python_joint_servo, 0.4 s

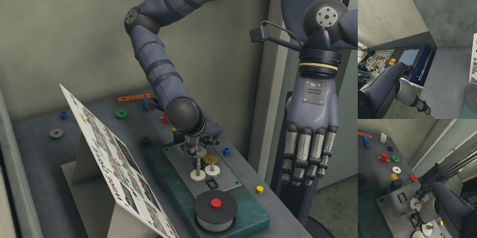R joints 0 54 -35 111 74 -98 -124, 228 -294 953, 0 0 -100, -94 33 0, 31, tips 15 25 124, 23 70 125, 6 70 125, -10 43 56, -22 41 51. L joints 94 7 -94 101 -124 89 -85, 503 -78 1239, 0 0 -100, -100 0 0, 96, tips 15 12 123, 21 -106 124, 4 -106 125, -13 -107 122, -28 -104 102. Torso joints 931. Camera 1074 -125 1739, -76 -20 -62, -26 97 0
right.servo_j([0.006, 0.949, -0.607, 1.937, 1.294, -1.715, -2.160])
right.gripper.move(0.031)
right.move_thumb(0.015, 0.025, 0.124)
right.move_index(0.023, 0.070, 0.125)
right.move_middle(0.006, 0.070, 0.125)
right.move_ring(-0.010, 0.043, 0.056)
right.move_little(-0.022, 0.041, 0.051)
left.servo_j([1.643, 0.128, -1.636, 1.770, -2.156, 1.556, -1.475])
left.gripper.move(0.096)
left.move_thumb(0.015, 0.012, 0.123)
left.move_index(0.021, -0.106, 0.124)
left.move_middle(0.004, -0.106, 0.125)
left.move_ring(-0.013, -0.107, 0.122)
left.move_little(-0.028, -0.104, 0.102)
torso.move(0.931)

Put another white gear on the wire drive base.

right.servo_j([0.007, 0.940, -0.615, 1.923, 1.284, -1.709, -2.168])
right.gripper.move(0.018)
right.move_thumb(0.015, 0.023, 0.124)
right.move_index(0.024, 0.071, 0.125)
right.move_middle(0.006, 0.071, 0.125)
right.move_little(-0.021, 0.041, 0.052)
